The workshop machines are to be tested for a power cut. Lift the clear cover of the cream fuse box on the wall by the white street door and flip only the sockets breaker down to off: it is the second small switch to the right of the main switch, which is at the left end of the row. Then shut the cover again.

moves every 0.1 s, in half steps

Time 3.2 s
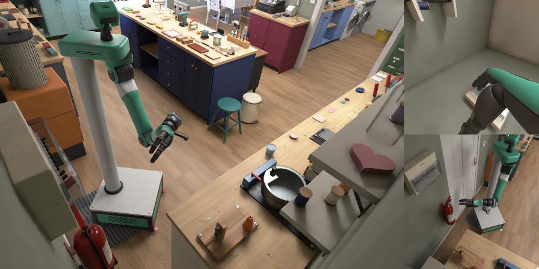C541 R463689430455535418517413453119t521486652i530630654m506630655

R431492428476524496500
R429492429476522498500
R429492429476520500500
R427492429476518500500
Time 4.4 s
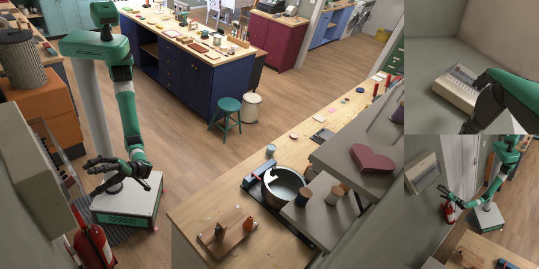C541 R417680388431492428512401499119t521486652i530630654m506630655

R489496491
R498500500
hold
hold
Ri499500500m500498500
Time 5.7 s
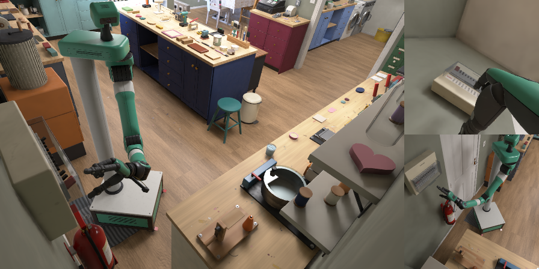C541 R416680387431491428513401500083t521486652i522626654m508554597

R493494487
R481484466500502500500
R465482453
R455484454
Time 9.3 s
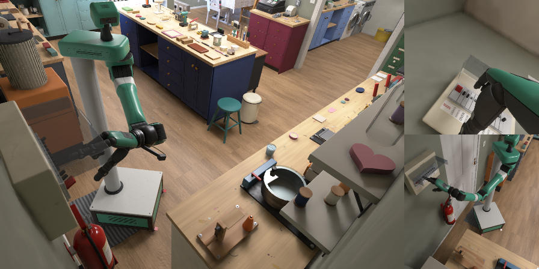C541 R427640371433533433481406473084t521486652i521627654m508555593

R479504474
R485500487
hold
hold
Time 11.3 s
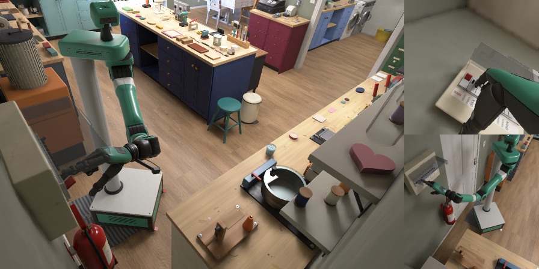C541 R423652366434533433480406473089t521486652i522636650m508555593

R520498516i501484506
R537490531i501483506
R550480543506500497500i500487504
R555468553505500493500i499503499
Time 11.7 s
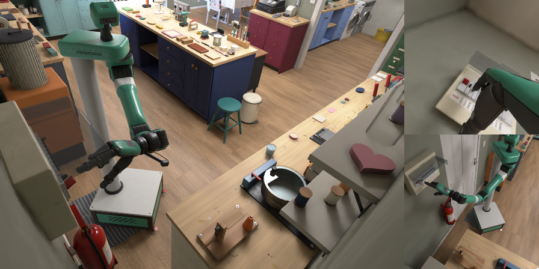C541 R431649373435536433479407470080t521486652i522619656m508555593

R564460560507502491500i499509497
R566454562509502489500i500509497
R562444558511500489500i500506498
R551436551511500489500
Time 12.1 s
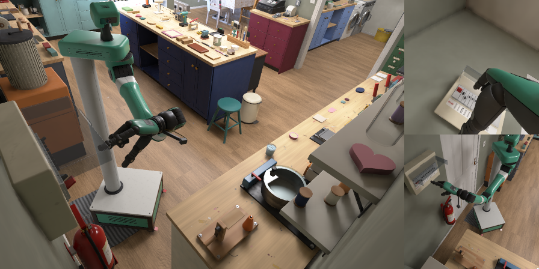C541 R445639386438545436472411464083t521486652i522626654m508555593

R538428541511502487500
R523422528511502489500
R501424508507500493500
R483434490
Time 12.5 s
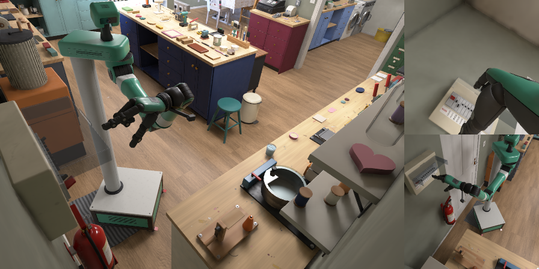C541 R449623391440553440466415459084t521486652i522627654m508555593

R467462473
R461492468
R474526476
R493554493
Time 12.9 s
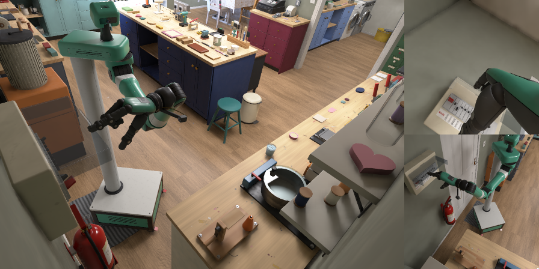C541 R442624385440553440466415459084t521486652i522627654m508555593

R506570503
R507576505
R498582500
R489588491
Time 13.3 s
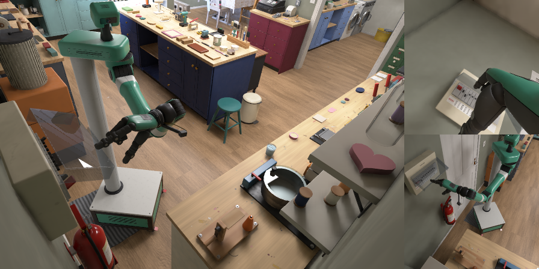C541 R443641386441553439466415459084t521486652i522627654m508555593

R478586480
R471580475
R465566471
R465554471
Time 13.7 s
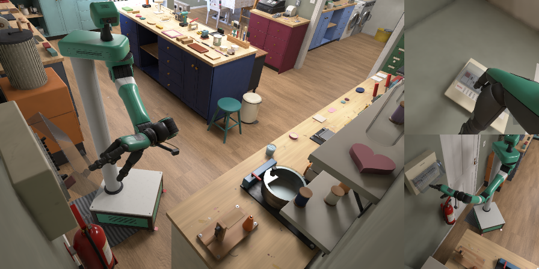C541 R436657380440553439466415459084t521486652i522627654m508555593

R469538473
R472528477
R476518480
R480512484
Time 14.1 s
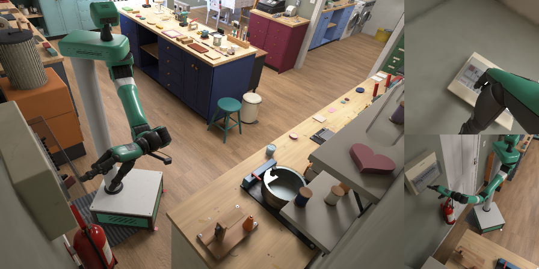C541 R430663375440553440466415459084t521486652i522627654m508555593

R485506485
R485504487i500503499
R485504487i500505498
Ri501506498
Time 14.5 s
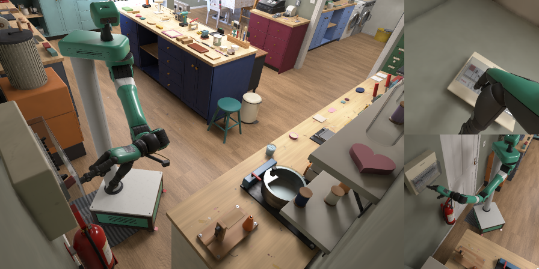C541 R429663374440551438467414460083t521486652i521625654m508555593

R489502493i501507498
Ri501509497
R494502497
R505500512506502495500i502509497
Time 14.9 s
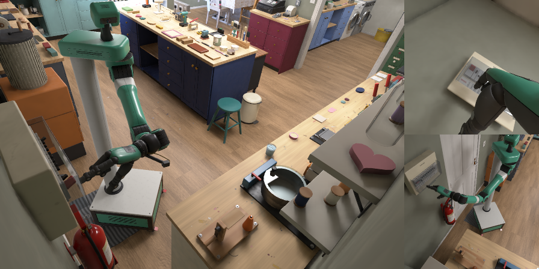C541 R429664374440551439467414460085t521486652i521629653m508555593

R523498528505502493500i502509497
R543494548507500493500i500501500
R550492559507500491500i499496501
R546490564509502489500i499495502
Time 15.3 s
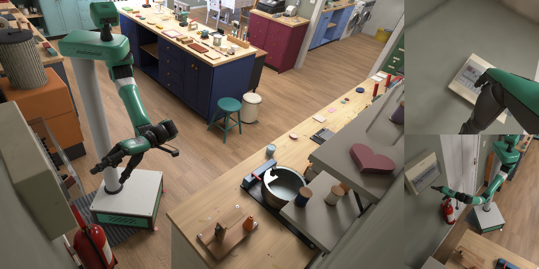C541 R438663385443557441462418457086t521486652i522631652m508555593

R545486566513502489500
R545482568515502487500
R541482566515502485500
R531484553513502487500
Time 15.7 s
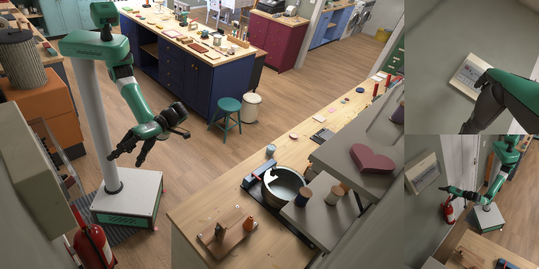C541 R448660400449568448454427449085t521486652i522630653m508555593

R519488534511502489500
R510494517
hold
R500498500
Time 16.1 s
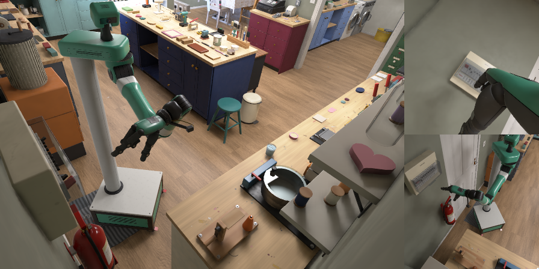C541 R450659403451572451451431447085t521486652i522630653m508555593

hold
hold
hold
hold
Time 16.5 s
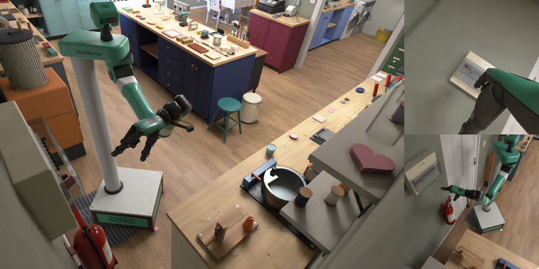C541 R450659403451572451451431447085t521486652i522630653m508555593

hold
hold
hold
hold
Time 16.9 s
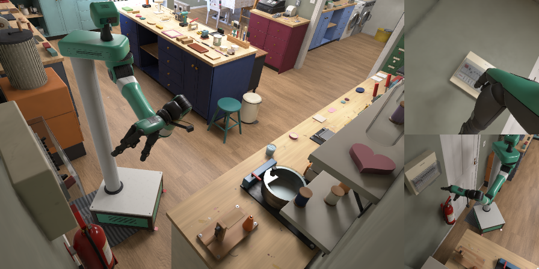C541 R450659403451572451451431447085t521486652i522630653m508555593

done
